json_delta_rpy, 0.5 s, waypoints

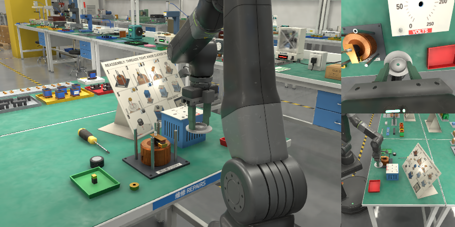R 246 -382 114, 0 1 -100, -58 -82 0, 49. Base. Camera 86 553 469, 25 -91 -32, -96 -26 1

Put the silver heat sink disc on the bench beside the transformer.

{"arm": {"position": {"x": -5.5, "y": -3.9, "z": -87.7}, "rotation": {"roll": -0.2, "pitch": -0.1, "yaw": 0.6}, "grip": 0.35}, "base": {"forward": -0.2, "left": 0.1, "turn_left": 0.0}}
